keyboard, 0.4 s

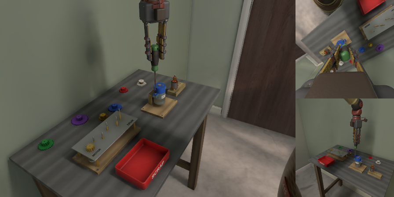R 17 289 740, 0 100 0, -89 0 -45, 32. Camera 550, -2 55 84, 100 3 0

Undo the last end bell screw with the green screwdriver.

> a2 r8 w1 e12 x32
